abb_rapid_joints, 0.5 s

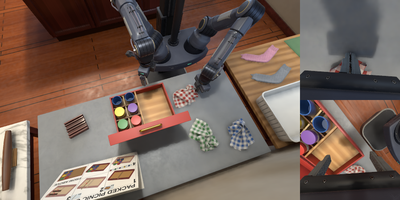R joints -38 -8 -36 104 -25 85 -50, 331 -318 1011, 0 1 -100, -82 57 1, 100. L joints -21 43 13 100 -33 54 -35, 424 4 814, 0 0 -100, 100 1 0, 2. Torso joints 410. Base. Camera 759 -421 1730, -37 10 -93, 29 96 -2
T_ROB_R: MoveAbsJ [-37.8,-8.5,-36.1,103.5,-24.6,84.7,-50.4], vmax, fine, tool0;
T_ROB_R: g_MoveTo 99.5;
T_ROB_L: MoveAbsJ [-20.7,42.7,13.0,99.9,-32.6,53.7,-35.3], vmax, fine, tool0;
T_ROB_L: g_MoveTo 2.5;
Set_torso [409.6];
Set_base [0.0,0.0,0.0];

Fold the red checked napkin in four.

T_ROB_L: MoveAbsJ [-20.9,42.2,13.2,99.9,-32.3,54.5,-35.3], vmax, fine, tool0;
T_ROB_L: g_MoveTo 0.3;
Set_base [0.0,0.1,0.0];
